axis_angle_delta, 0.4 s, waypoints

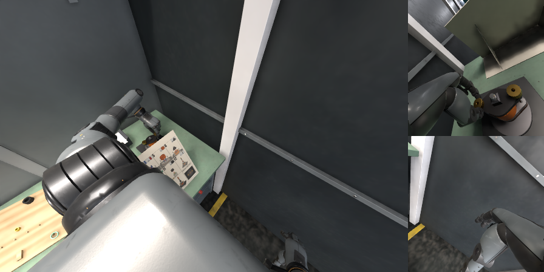R 293 -197 834, 1 1 -100, 100 0 1, 96, tips 17 -13 122, 29 106 123, 6 107 125, -18 107 121. L 327 620 898, 4 -5 -100, -31 95 -6, 7, tips 16 -30 123, 25 -63 124, 6 -44 64, -13 -42 57. Base. Head 40 52. Camera 108 49 1543, 48 40 -78, 64 -77 0

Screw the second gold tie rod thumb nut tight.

right thumb: 0.0 0.0 0.0; index: 0.0 0.0 0.0; middle: 0.0 0.0 0.0; ring: 0.0 0.0 0.0
left position: 0.0 -0.2 0.0; rotation: 0.01 0.03 -1.00 17.6; gripper: 0.0; thumb: 0.6 -3.1 -1.4; index: -0.2 3.1 -1.5; middle: 0.0 0.0 0.0; ring: 0.0 0.0 0.0
base: 0.0 0.0 0.0
